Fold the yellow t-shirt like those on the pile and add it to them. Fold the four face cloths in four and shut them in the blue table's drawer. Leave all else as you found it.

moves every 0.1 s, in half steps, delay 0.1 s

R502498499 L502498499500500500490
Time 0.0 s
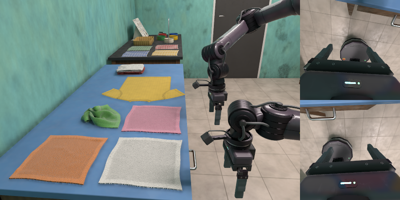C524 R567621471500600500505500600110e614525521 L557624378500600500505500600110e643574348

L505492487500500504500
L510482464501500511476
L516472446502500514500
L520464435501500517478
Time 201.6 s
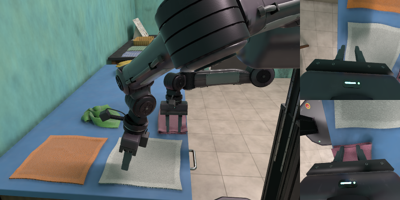C524 R521628456498599490400499510038e609571468 L478612386474597503512500599032e517507322

R504504503 L501498502
hold
hold
hold
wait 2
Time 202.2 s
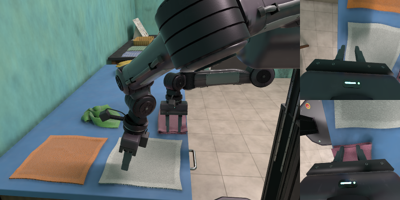C524 R521628456498599489400499510038e609571468 L478612386474597503512500599032e517507322

R504504503499500498492
hold
hold
hold
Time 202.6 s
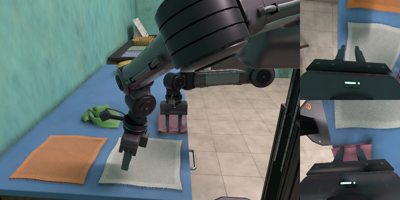C524 R521628456499599489400500510034e609571467 L478612386474597503512500599032e517507322

hold
hold
R503506501502500499496
hold
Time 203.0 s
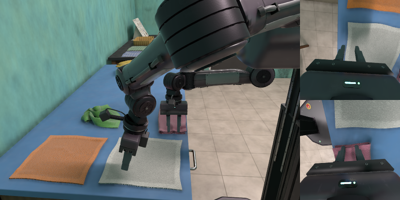C524 R521628456499599490400500510026e609571468 L478612386474597503512500599032e517507322

R503504501
hold
R503504501498500501493
hold
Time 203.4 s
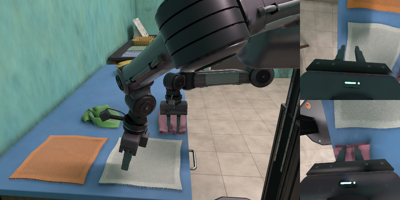C524 R521628456499599490400500510020e609571468 L478612386474597503512500599032e517507322

hold
hold
R505504502499500498495
hold
R503504501
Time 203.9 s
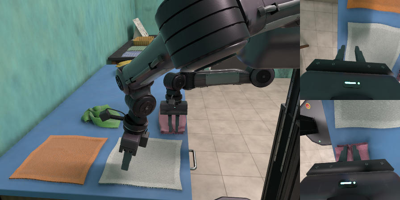C524 R521628456499599489401500510016e609571467 L478612386474597503512500599032e517507322

hold
R503504501500500500494
hold
R504506500
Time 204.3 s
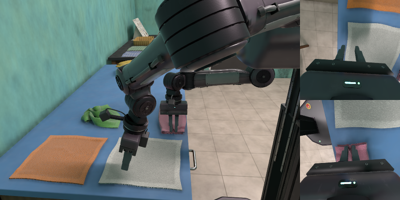C524 R521628456499599489401500510011e609571468 L478612386474597503512500599032e517507322

hold
R503504501500500500496
hold
hold
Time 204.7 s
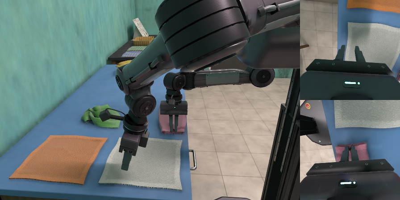C524 R521628456499599490401500510008e609571468 L478612386474597503512500599032e517507322

hold
hold
hold
hold
hold
hold
R504506500
hold
R503504501
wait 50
R501500502
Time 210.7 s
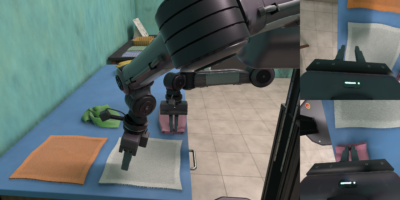C524 R521628456499599490401500510008e609571468 L478612386474597503512500599032e517507322

Re504500503
Re509498511
R503500501e510498513
Re507500512
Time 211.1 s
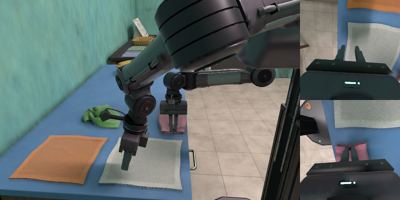C524 R521628456499599490401500510008e610571469 L478611386474597503512500599032e517507322

hold
Re501500513
hold
Re496502514
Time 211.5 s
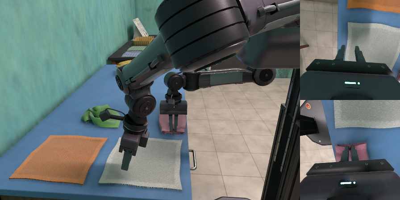C524 R521628456499599490401500510008e611571472 L478611386474597503512500599032e517507322

hold
Re491504512
R503498505
R504494511497500499500
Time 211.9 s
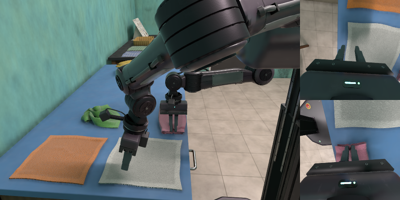C524 R521627457499599489401500510007e611571474 L478612386474597503512500599032e517507322

R505488518
R505480522496500500500
R505476525
R505474525496498500500
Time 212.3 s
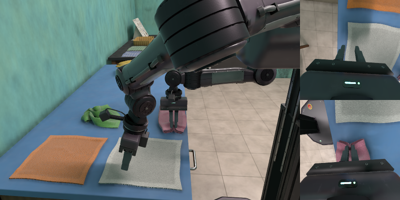C524 R521624461499599487401500510007e612570471 L478612386474597503512500599032e517507322

R504472528496498500500
R504470528494500501500
R505470529494500501500
R504468532496500500500
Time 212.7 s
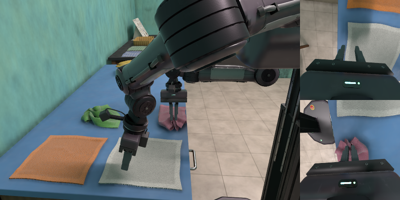C524 R522617467498598482400500509007e612570465 L478612386474597503512500599032e517507322

R502468533496500500500
R505468534494500501500e483504494
R505468534494500501500e483506503
R504468537494500501500e479506507
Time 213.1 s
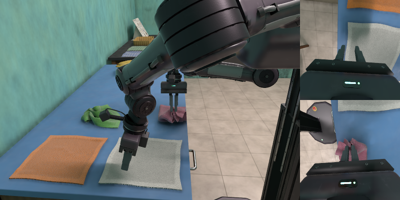C524 R523610474498598478400500509007e610570463 L478612386474597503512500599032e517507322

R504474537493500499500e476506511
R504482537493500499500e477506508
R504490537494500501500e477506504
R506500536494500501500e480506504
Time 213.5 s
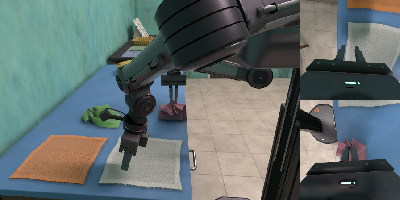C524 R523606482497596473400500510007e605571464 L478612386474597503512500599032e517507322

R506512536493500499500e478506510
R504520537e478504505
R504524537496500500500e476504502
R505526534494500501500e476504506
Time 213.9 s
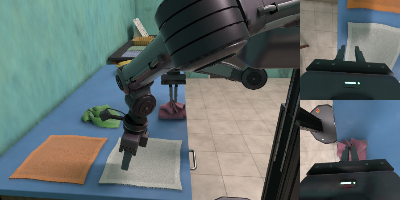C524 R524610490498595468400501510007e601572464 L478612386474597503512500599032e517507322

R505526534494500501500e474504507
R505526534496500500500
R504518523
R503506510498500501500
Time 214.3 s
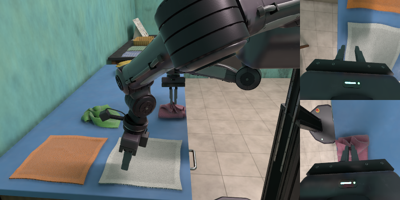C524 R524616497497593464400501510007e597573465 L478612386474597503512500599032e517507322

R502500503
hold
hold
R503502505
R502508512498500501500
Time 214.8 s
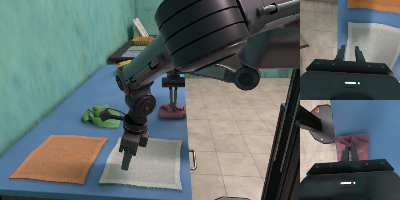C524 R524616497497593464400501510007e596573465 L478612386474597503512500599032e517507322

R501514522497500502500
R501518527496500500500
R502518529496500500500
R503518530497500502500
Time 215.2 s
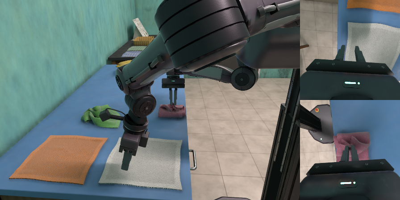C524 R524619502497592461400501510007e591573465 L478612386474597503512500599032e517507322

R501516527497500502500
R501514522496500500500
R502508515
R502504508
